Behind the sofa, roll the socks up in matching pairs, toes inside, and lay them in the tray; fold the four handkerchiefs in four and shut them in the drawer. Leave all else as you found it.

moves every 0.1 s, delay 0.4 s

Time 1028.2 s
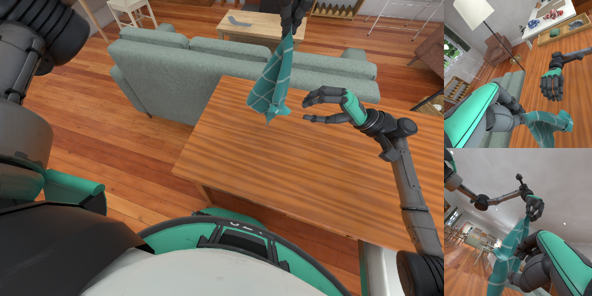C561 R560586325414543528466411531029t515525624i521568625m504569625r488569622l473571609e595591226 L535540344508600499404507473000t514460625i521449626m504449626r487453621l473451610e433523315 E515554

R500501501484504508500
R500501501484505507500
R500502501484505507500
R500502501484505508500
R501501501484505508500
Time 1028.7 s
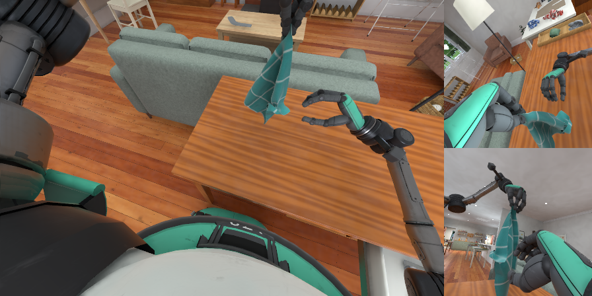C561 R560586325411537525483420557029t515525624i521568625m504569625r488569622l473571609e596592220 L535541344508600499404507473000t514460625i521449626m504449626r487453621l473451610e433524315 E515554

R501502501484504508500
R500501501484504508500e512491492
R500501501484505508500
R501502501484505507500
R501501501485505507500
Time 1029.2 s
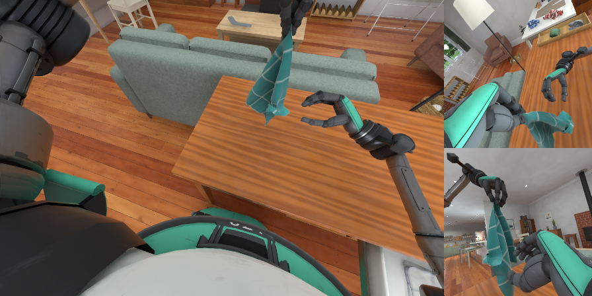C561 R560587326408532523499440580029t515525624i521568625m504569625r488569622l473571609e598590214 L535541344508600499404507473000t514460625i521449626m504449626r487453621l473451610e433524315 E515554

R501502501484505508500
R501502501484504508500
R500502501484504508500
R501501502484505507500
R501501502485504507500e518478501
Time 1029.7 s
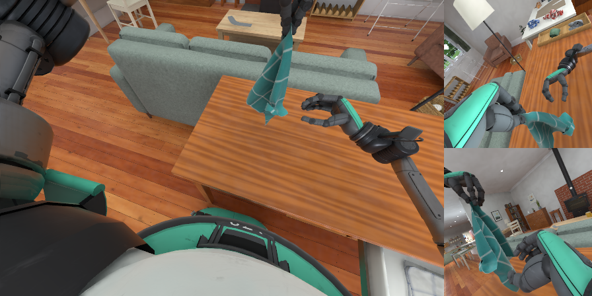C561 R560587326406525522513466593029t515525624i521568625m504569625r488569622l473571609e605584210 L535540344508600499404507473000t514460625i521449626m504449626r487453621l473451610e433523315 E515554

R501501501491503504500
hold
R500499499500500500500
hold
hold
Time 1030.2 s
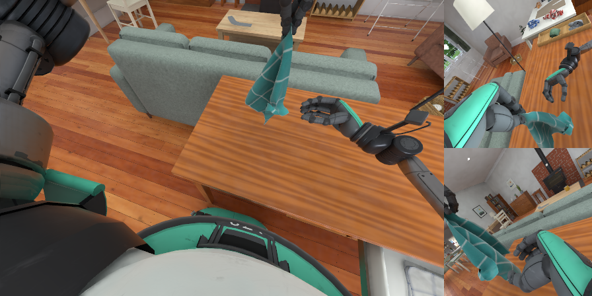C561 R561588327404518523523497597029t515525624i521568625m504569625r488569622l473571609e613575209 L535540344508600499404507473000t514460625i521449626m504449626r487453621l473451610e433523315 E515554

hold
hold
R500499502492499502500t500499500i500501500m500501500r500501500l500501500
R501499504485498504500
R502499505482498504500
R502499505481499505500
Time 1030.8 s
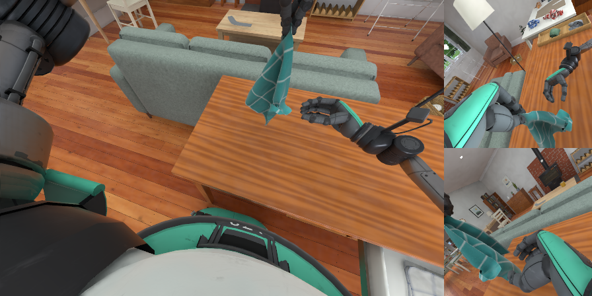C561 R561588327404517523524500597029t515525624i521568625m504569625r488569622l473571609e614574209 L535540344508600499404507473000t514460625i521449626m504449626r487453621l473451610e433523315 E515554

R502499504481499505500
R501499503481499504500
R499499503481498504500
R499499503482498504500
R499500503482498505500
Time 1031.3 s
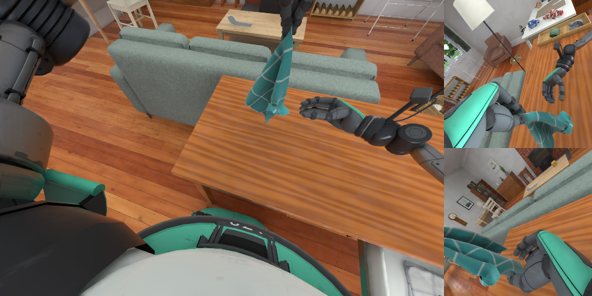C561 R561588329403516516520525595030t515524624i521569625m504569625r488570622l473572609e619565215 L535540344508600499404507473000t514460625i521449626m504449626r487453621l473451610e433523315 E515554

R499500502482498505500
R498500501482498504500
R497499501481497503500
R497499502481496503500
R496500502482496502500
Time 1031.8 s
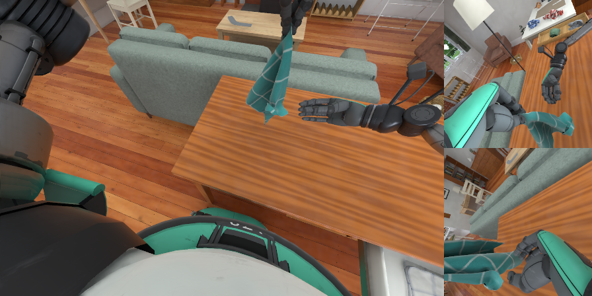C561 R560588330401512508513557581030t515524624i521569625m504569625r488570622l473572609e621560222 L535540344508600499404507473000t514460625i521449626m504449626r487453621l473451610e433523315 E515554

R495500501482496502500
R494499500482496502500e495496521
R494500500482495502500e494496522
R494500500482495502500
R493501499481495502500
